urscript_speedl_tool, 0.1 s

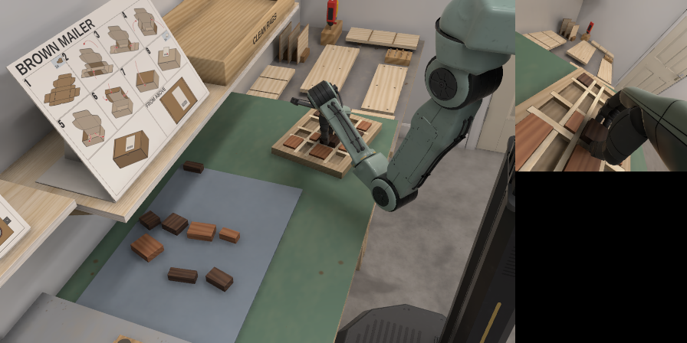R 214 995 1387, 0 100 1, 54 -1 84, 36, tips 19 28 148, 31 83 150, 8 83 150, -14 52 67. Base. Camera 1050, -2 64 77, 100 3 0

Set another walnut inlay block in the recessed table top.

speedl(in_tool([0.013, -0.003, 0.000, 0.00, 0.00, 0.00]), a=5)
rq_move(207)
set_thumb([0.000, 0.000, 0.000])
set_index([0.000, 0.000, 0.000])
set_middle([0.000, 0.000, 0.000])
set_ring([0.000, 0.000, 0.000])
set_base([0.000, 0.000, 0.00])
